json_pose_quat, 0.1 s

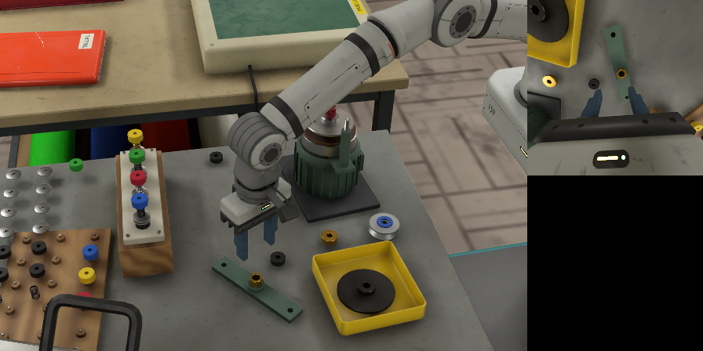R 740 260 88, 1 -3 -100, 89 45 -1, 48. Base. Camera 920 1184 1020, -16 -75 -64, -98 21 0
{"arm": {"position": [0.740, 0.260, 0.088], "rotation": [0.013, 0.524, 0.852, -0.011], "gripper": 0.048}, "base": [0.000, 0.000, 0.000]}

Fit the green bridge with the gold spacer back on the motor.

{"arm": {"position": [0.746, 0.282, 0.064], "rotation": [-0.001, 0.465, 0.885, 0.002]}}
